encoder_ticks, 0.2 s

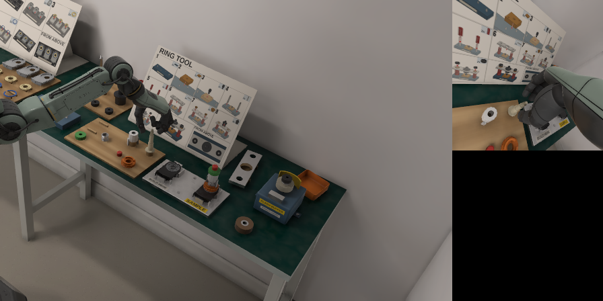R joints -8 23 90 -10 -78 15, 723 75 901, 0 0 -100, 99 -14 0, 36, tips 19 28 149, 31 84 150, 8 84 150, -13 49 80. Torso joints 672. Camera 172 -1151 1863, 46 65 -60, 87 -45 18
1956,2314,3075,1935,1161,2218,36,19,28,149,31,84,150,8,84,150,-13,49,80,672

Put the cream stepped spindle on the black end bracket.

1956,2299,3031,1932,1220,2229,36,19,28,149,31,84,149,8,84,150,-13,49,80,672
